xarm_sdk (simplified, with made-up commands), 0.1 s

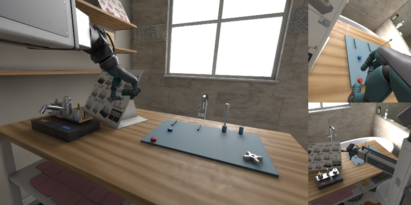R 607 241 151, -3 0 -100, 87 -49 -3, 15, tips 17 24 104, 17 71 105, 6 36 87, -8 32 78, -18 33 71. Base. Camera 201 -141 273, 83 52 -22, 54 -84 3
arm.set_servo_cartesian([606.8, 240.6, 150.8, -178.5, 1.0, 60.8])
arm.set_gripper_position(134)
arm.move_thumb(16.8, 24.0, 103.9)
arm.move_index(17.3, 71.2, 105.1)
arm.move_middle(6.3, 36.2, 86.7)
arm.move_ring(-8.3, 31.5, 78.0)
arm.move_little(-18.5, 32.5, 70.5)
base.move(0.0, 0.0, 0.0)

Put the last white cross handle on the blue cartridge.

arm.set_servo_cartesian([619.9, 190.6, 150.7, -179.1, 1.1, 62.3])
arm.set_gripper_position(132)
arm.move_thumb(16.7, 24.0, 103.9)
arm.move_index(17.2, 71.1, 105.1)
arm.move_middle(6.2, 36.2, 86.8)
arm.move_ring(-8.3, 31.5, 77.4)
arm.move_little(-18.1, 32.8, 71.0)
